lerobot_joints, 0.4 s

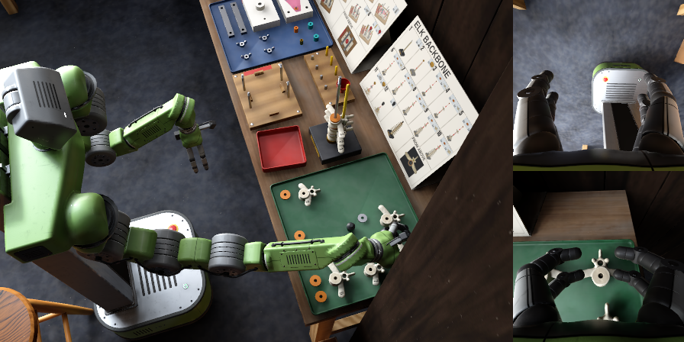R joints 21 50 30 32 40 -74 88, 839 -410 887, 79 1 -61, 0 -100 -1, 42, tips 18 -29 130, 18 29 131, -18 29 130, -18 -29 131. L joints -3 -63 95 84 111 158 -156, 343 183 715, 0 0 -100, 0 -100 0, 126, tips 18 74 147, 18 -74 147, -18 -74 147, -18 74 147. Torso joints 476. Base. Camera 401 -746 2196, 7 47 -88, 96 -28 -7
{"right_j1.pos": 20.9, "right_j2.pos": 49.9, "right_j3.pos": 30.4, "right_j4.pos": 31.7, "right_j5.pos": 39.6, "right_j6.pos": -73.7, "right_j7.pos": 88.5, "right_grip.pos": 33, "right_thumb_x.pos": 18.4, "right_thumb_y.pos": -29.1, "right_thumb_z.pos": 130.3, "right_index_x.pos": 18.4, "right_index_y.pos": 29.0, "right_index_z.pos": 130.7, "right_middle_x.pos": -18.4, "right_middle_y.pos": 29.2, "right_middle_z.pos": 130.4, "right_ring_x.pos": -18.4, "right_ring_y.pos": -29.1, "right_ring_z.pos": 130.6, "left_j1.pos": -2.9, "left_j2.pos": -62.8, "left_j3.pos": 95.4, "left_j4.pos": 84.0, "left_j5.pos": 111.4, "left_j6.pos": 158.0, "left_j7.pos": -155.7, "left_grip.pos": 100, "left_thumb_x.pos": 18.4, "left_thumb_y.pos": 74.0, "left_thumb_z.pos": 146.6, "left_index_x.pos": 18.4, "left_index_y.pos": -74.1, "left_index_z.pos": 146.5, "left_middle_x.pos": -18.4, "left_middle_y.pos": -74.1, "left_middle_z.pos": 146.5, "left_ring_x.pos": -18.4, "left_ring_y.pos": 74.1, "left_ring_z.pos": 146.5, "t1.pos": 476.0, "forward.pos": 0.0, "left.pos": 0.0, "turn_left.pos": 0.0}

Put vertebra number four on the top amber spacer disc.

{"right_j1.pos": 21.2, "right_j2.pos": 51.3, "right_j3.pos": 28.8, "right_j4.pos": 30.8, "right_j5.pos": 39.4, "right_j6.pos": -72.1, "right_j7.pos": 87.3, "right_grip.pos": 33, "right_thumb_x.pos": 18.4, "right_thumb_y.pos": -29.1, "right_thumb_z.pos": 130.3, "right_index_x.pos": 18.4, "right_index_y.pos": 28.3, "right_index_z.pos": 130.8, "right_middle_x.pos": -18.4, "right_middle_y.pos": 28.9, "right_middle_z.pos": 130.4, "right_ring_x.pos": -18.4, "right_ring_y.pos": -29.3, "right_ring_z.pos": 130.6, "left_j1.pos": -3.0, "left_j2.pos": -62.8, "left_j3.pos": 95.5, "left_j4.pos": 83.9, "left_j5.pos": 111.3, "left_j6.pos": 158.0, "left_j7.pos": -155.7, "left_grip.pos": 100, "left_thumb_x.pos": 18.4, "left_thumb_y.pos": 74.0, "left_thumb_z.pos": 146.6, "left_index_x.pos": 18.4, "left_index_y.pos": -74.1, "left_index_z.pos": 146.5, "left_middle_x.pos": -18.4, "left_middle_y.pos": -74.1, "left_middle_z.pos": 146.5, "left_ring_x.pos": -18.4, "left_ring_y.pos": 74.1, "left_ring_z.pos": 146.5, "t1.pos": 476.0, "forward.pos": 0.0, "left.pos": 0.1, "turn_left.pos": 0.0}
